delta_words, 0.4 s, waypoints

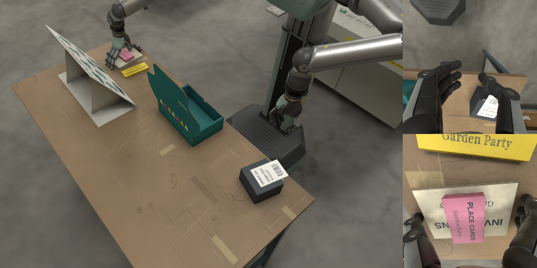R -386 1051 1302, 0 100 0, -72 0 -70, 126, tips 0 -95 132, 23 93 134, 0 92 134, -23 92 134. L 318 922 760, 0 100 0, 63 0 -78, 31, tips 0 25 145, 23 -24 146, 0 -24 146, -23 -24 146. Base. Camera 1053, 1 79 61, 100 -1 0

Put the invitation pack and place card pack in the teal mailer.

R right 2 up 2 away 1 tipaway 0t500515509i500488508m500487509r500487509 L left 1 open 1t500500500i500500500m500499501r500500500 B500500500
